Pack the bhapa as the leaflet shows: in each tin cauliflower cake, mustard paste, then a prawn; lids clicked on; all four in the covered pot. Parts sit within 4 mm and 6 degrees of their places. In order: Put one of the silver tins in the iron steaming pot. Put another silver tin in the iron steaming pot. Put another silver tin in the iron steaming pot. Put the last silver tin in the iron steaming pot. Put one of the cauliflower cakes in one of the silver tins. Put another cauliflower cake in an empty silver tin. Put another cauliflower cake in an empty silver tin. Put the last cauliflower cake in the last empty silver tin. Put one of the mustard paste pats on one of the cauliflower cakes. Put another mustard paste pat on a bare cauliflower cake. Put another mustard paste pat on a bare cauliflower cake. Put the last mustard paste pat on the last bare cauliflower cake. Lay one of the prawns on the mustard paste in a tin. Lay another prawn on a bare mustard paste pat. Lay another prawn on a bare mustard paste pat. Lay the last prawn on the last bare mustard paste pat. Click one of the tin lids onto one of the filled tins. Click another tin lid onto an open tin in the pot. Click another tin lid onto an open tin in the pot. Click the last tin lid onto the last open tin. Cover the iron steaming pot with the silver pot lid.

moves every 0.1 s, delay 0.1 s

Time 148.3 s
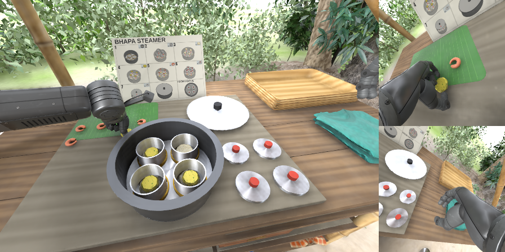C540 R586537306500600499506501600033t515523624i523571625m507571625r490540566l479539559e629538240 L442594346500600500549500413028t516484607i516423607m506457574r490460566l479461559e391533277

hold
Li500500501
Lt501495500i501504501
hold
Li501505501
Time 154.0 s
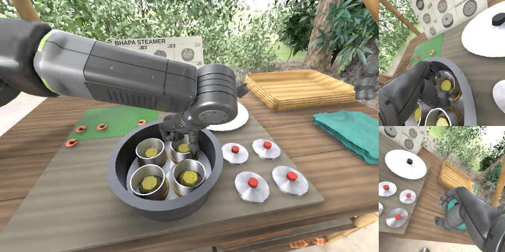C539 R586537306500600499506501600033t515523624i523571625m507571625r490540566l479539559e629538240 L495578319500600500563500423025t517481606i517425608m507457569r490459561l478460555e435512286

Lm500500503l501501503
Lm500500502r500500502
Ll500500501
hold
hold
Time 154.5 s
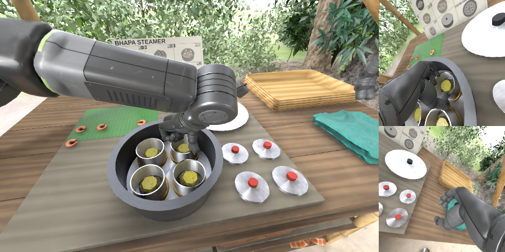C539 R586537306500600499506501600033t515523624i523571625m507571625r490540566l479539559e629538240 L495578319500600500563500423028t516483607i516422608m507457574r491460566l479461559e435512286

L499485499
L499470499e499487490
L497458499e497482486
L492458499
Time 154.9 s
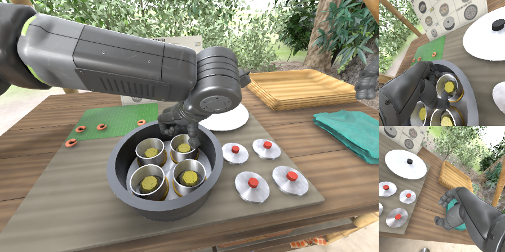C539 R586537306500600499506501600033t515523624i523571625m507571625r490540566l479539559e629538240 L495569319500600500563500423028t516483607i516422608m507457574r491460566l478461559e434507283

L478464502
L466475505
L463487506
L470494504
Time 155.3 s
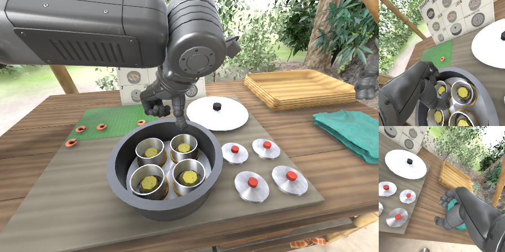C539 R586537306500600499506501600033t515523624i523571625m507571625r490540566l479539559e629538240 L484558321500600500563500423028t516483607i516422608m507457574r491460566l478461559e424505279

L483498501
hold
hold
hold
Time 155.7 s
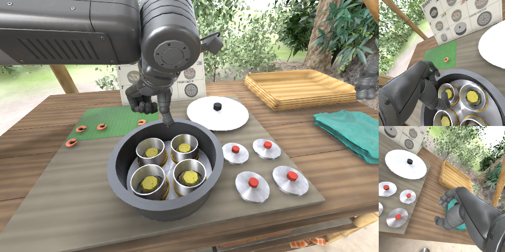C539 R586537306500600499506501600033t515523624i523571625m507571625r490540566l479539559e629538240 L480558321500600500563500422028t516483607i516422608m507457574r491460566l478461559e420506278

hold
Lt500501501i500499502
Lt501505508i498493510
Lt502513515i498483516
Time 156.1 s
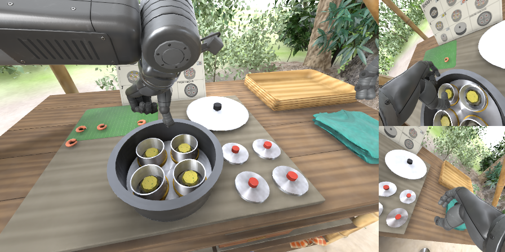C539 R586537306500600499506501600033t515523624i523571625m507571625r490540566l479539559e629538240 L480558321500600500563500423030t516484608i516421609m507457574r491460566l478461559e421506278

Lt498522515i499479513
Lt499522507i501485505
Lt499513501i502491499
Lt499506499
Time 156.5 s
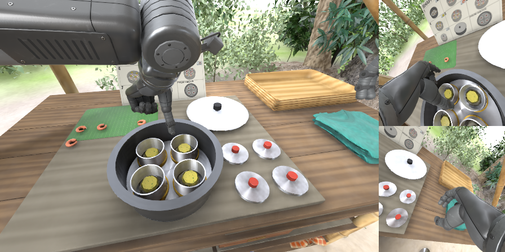C539 R586537306500600499506501600033t515523624i523571625m507571625r490540566l479539559e629538240 L480558321500600500563500423067t516510624i515399625m507457574r491460566l478461559e420506278

hold
Li500496499
hold
L492500502500501500500t500495501i499506500
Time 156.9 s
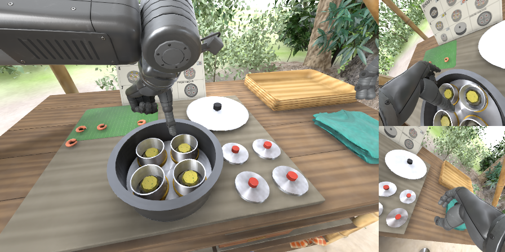C539 R586537306500600499506501600033t515523624i523571625m507571625r490540566l479539559e629538240 L480558321500600500563500423070t515512623i516396624m507457574r491460566l478461559e420506278

L479501507500502500500t500490501i499511501e482504496
L464503512500504500500t500488501i500512501e470508493
L453504516501505500500t500488500i500512500e460513490
L446506518500505500500t500488500i500513500e456518488
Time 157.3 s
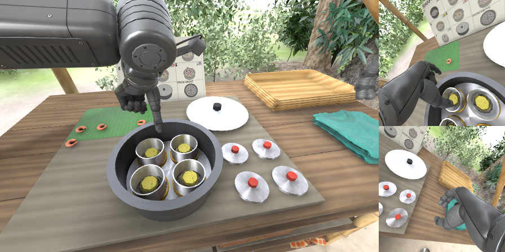C539 R586537306500600499506501600033t515523624i523571625m507571625r490540566l479539559e629538240 L471559325500600500560500420052t515500625i515408625m507457574r491460566l478461559e414507277

L444507520500506500500t500488500i500512500e457520486
L444508520500506500500t500488500i500505500e459521484
L446508519501506500500t500496500i500505500
L445510518501506500500t500498500
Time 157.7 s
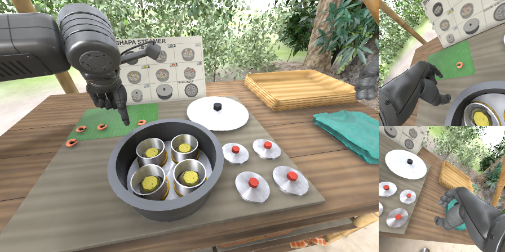C539 R586537306500600499506501600033t515523624i523571625m507571625r490540566l479539559e629538240 L447563334500600500553500415031t515485624i515421625m507457574r491460566l478461559e393517269

L445513519501506500500t500498500
L445515519501506501500t500501500e471524482
L446515519501507501500t500496500i500505500m500500499r500500499l500500499e475522482
L447514519501507500500t500498500i500501500m500500501r500500501l501500500e479521484
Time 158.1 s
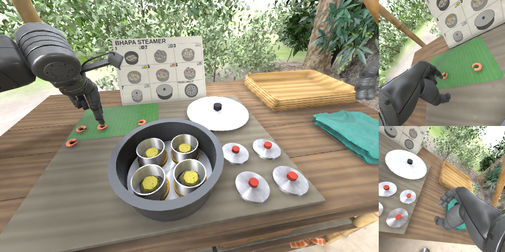C539 R586537306500600499506501600033t515523624i523571625m507571625r490540566l479539559e629538240 L428568341500600500546500411029t515485625i515424625m507457574r491460566l478461559e384525264

L447515519500507500500t500496500i500503500m499500500r499500500e481522485
L447516518500506500500t500499500i500498500m500500501r500500501l500500501e485520488
L448516518501506500500e488517490
L458516515501506500500t500501500
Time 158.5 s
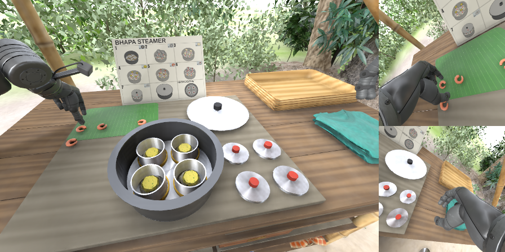C539 R586537306500600499506501600033t515523624i523571625m507571625r490540566l479539559e629538240 L405575350500600500536500407025t515482625i515425625m506457574r490460566l479461560e375535257

L473518509
L488516503501502501500
L496508501
hold
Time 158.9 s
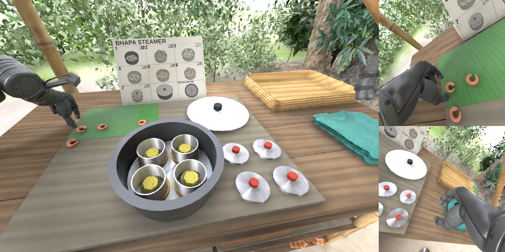C539 R586537306500600499506501600033t515523624i523571625m507571625r490540566l479539559e630538240 L397581353499600500533501406026t515482625i515425625m507457574r491460566l478461560e374538256

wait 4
L501499499
L502499498
hold
hold
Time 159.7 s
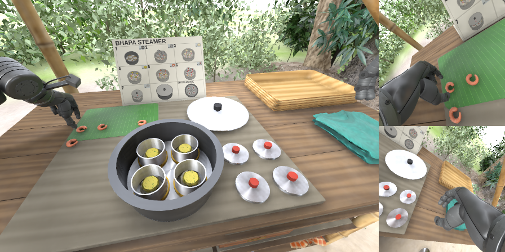C539 R586537306500600499506501600033t515523624i523571625m507571625r490540566l479539559e629538240 L397582353499600501533501406027t515482625i515425625m507457574r491460566l478461560e373539256

hold
L500509499500500499500
L501519499
L500522498
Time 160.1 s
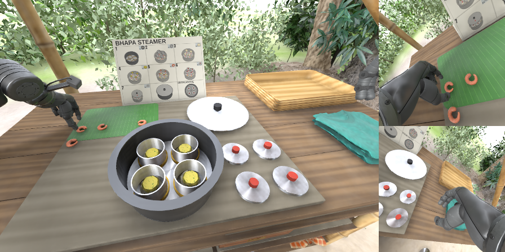C539 R586537306500600499506501600033t515523624i523571625m507571625r490540566l479539559e629538240 L397584353500600501533501406027t515482625i515425625m507457574r491460566l478461560e373539256

L501515499
L500508499
hold
hold
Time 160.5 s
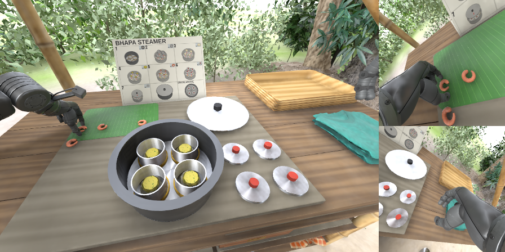C539 R586537306500600499506501600033t515523624i523571625m507571625r490540566l479539559e629538240 L398590353500600501533501406027t515482625i515425625m507457574r491460566l478461560e373542256

Lt500494500i500505500
hold
Li500505500
Lt500494500i500505500
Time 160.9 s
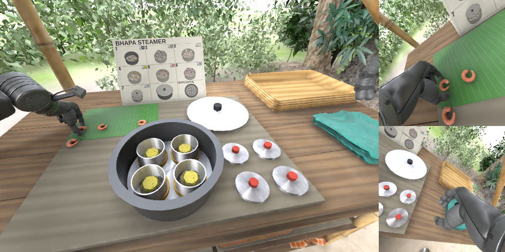C539 R586537307500600499506501600033t515523624i523571625m507571625r490540566l479539559e629538240 L398590353500600501533500406022t515480625i515429625m507457574r491460566l478461560e372542257

Lt500494500i500505500
Lt500493500i500505500
Lt500492499i500503500
Lt500494498i500503499m500500499r500500499l500500499
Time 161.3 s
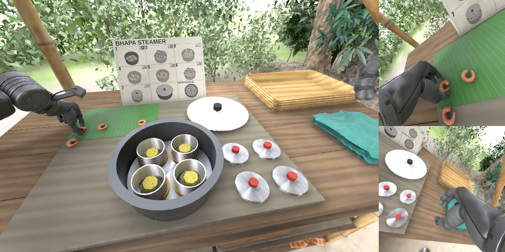C539 R586537307500600499506501600033t515523624i523571625m507571625r490540566l479539559e629538240 L398589353500600500533500406019t515479625i515433626m507457574r491460566l478461560e372542257

Lm500500498r499500498l501500498
Lt501495499m500500497r500500497
Ll500500498
hold
L500500499
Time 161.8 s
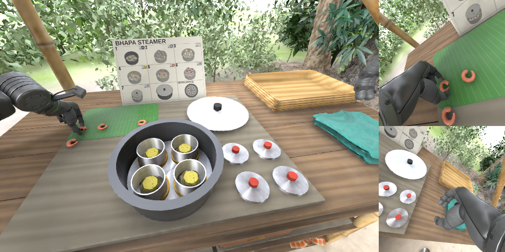C539 R586537307500600499506501600033t515523624i523571625m507571625r490540566l479539559e629538240 L398590353500600501533501406018t515478624i515433625m507457572r490460564l479461558e372542256

L500499499
L500494499
L501487499
L505478497
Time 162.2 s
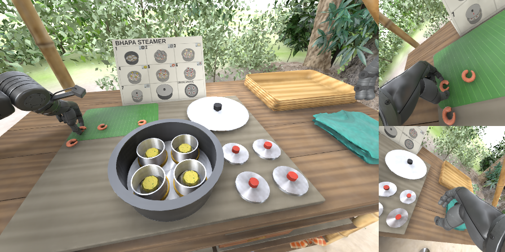C539 R586537307500600499506501600033t515523624i523571625m507571625r490540566l479539559e629538240 L398589352500600500533500406017t515477625i515432625m507457571r491460563l478461557e373541256

L512472493e503487499
L527472486
L540475480
L547479477499501500500
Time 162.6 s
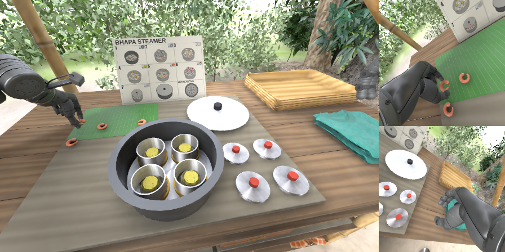C539 R586537306500600499506501600033t515523624i523571625m507571625r490540566l479539559e629538240 L405579349500600501533501406017t515477625i515432625m507457571r491460563l478461557e373537256

L549479476
L549479475t499497499i501504499m500500499r499499499
L548479475e513480509
L548480476e516477510
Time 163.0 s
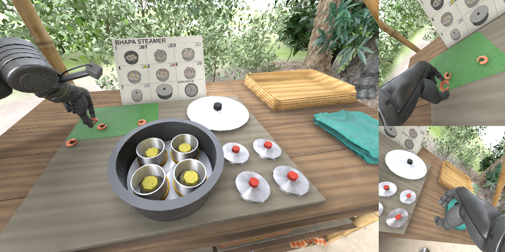C539 R586537306500600499506501600033t515523624i523571625m507571625r490540566l479539559e629538240 L426570338500600500532500405018t514478624i515433625m507457571r490459562l478461557e377530259

L549480476e519476512
L549484475e521477513
L550487475500501500500e523477514
L551493474e526478515
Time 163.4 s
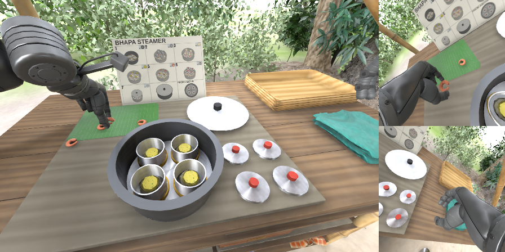C539 R586537306500600499506501600033t515523624i523571625m507571625r490540566l479539559e629538240 L443564330500600500532500405018t514478624i515433625m507457570r490459562l478461557e383523262

L551496474e529479516
L549499475e531480516
L545498477e532481515
L535499482e526485511
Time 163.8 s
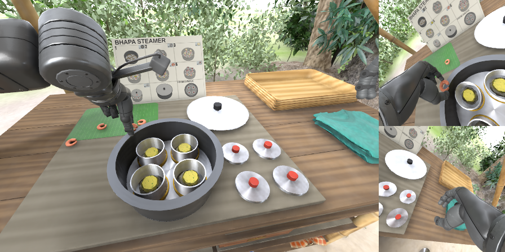C539 R586537306500600499506501600033t515523624i523571625m507571625r490540566l479539559e629538240 L465563319499600501531501405018t514478624i515433625m507457570r490459562l478461557e398513270

L524499487499501499500t501496500
L511500493
L503499497
hold
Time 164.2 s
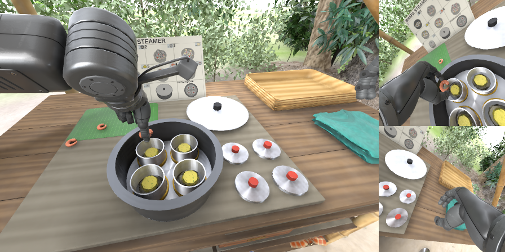C539 R586537306500600499506501600033t515523624i523571625m507571625r490540566l479539559e629538240 L472563316500600500531500405018t515478625i515433625m507457570r490459562l478461557e402510272

hold
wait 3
L498499500
L497499500
hold
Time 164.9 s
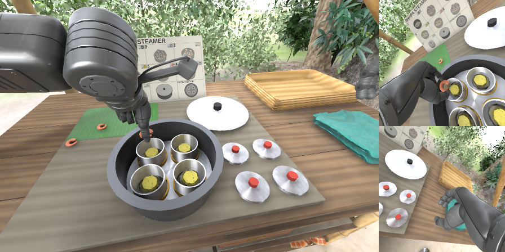C539 R586537306500600499506501600033t515523624i523571625m507571625r490540566l479539559e629538240 L472563316500600500531500405018t515478625i515433625m507457570r490459562l478461557e402510272

hold
hold
L500509498500499500500
L500520498
